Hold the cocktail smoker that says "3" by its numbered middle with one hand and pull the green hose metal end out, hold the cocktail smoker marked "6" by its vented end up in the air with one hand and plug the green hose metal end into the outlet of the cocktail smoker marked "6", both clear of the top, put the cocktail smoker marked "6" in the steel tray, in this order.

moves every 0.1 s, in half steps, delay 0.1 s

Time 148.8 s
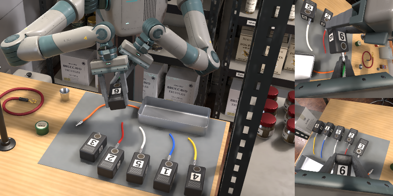C538 R484751564520590462403523503060e391716599 L478752596445579471417444502010e574752645

hold
L500498504
L500498500500500500525
hold
L500496500
hold
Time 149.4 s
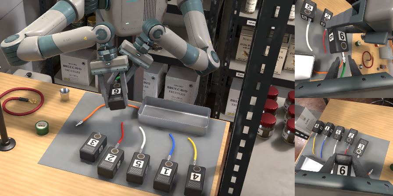C538 R484751563520590462403522503060e391716599 L478752595446579472417444502035e574752645

L502496502
L506490506
L512482510
L524466519
L535450531500500498504
R504496506500498500500 L545438549498498496500e548450491
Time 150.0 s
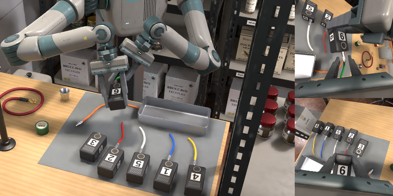C538 R484751563520590462403523503060e391716599 L480750596445579472417444502035e575751645

R510496506500496500500 L549434567498496492505e566426489
R526498509500488502500 L552434585500496488500e574402486
R544502515498480504500 L552438599500496486504e580382490
R566504521498470504500 L548440603500496486500e582370496
R583506524496462506500 L546446599500494488500e566376501
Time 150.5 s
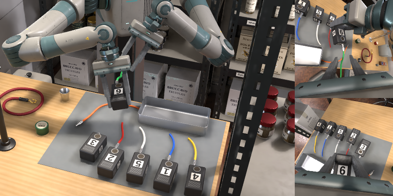C538 R489751565522590463402521494060e395716597 L491735612452582468414449500048e591729642

R593506528496458506500 L538456581502496490500e544400503
R597506528494456506500 L529468563502498492500e532424505
R599506528494454504500 L517480540502498494500e524440505
R599508528496454506500 L508488522502500496503e518456506
R597506530496454506500 Le516474506
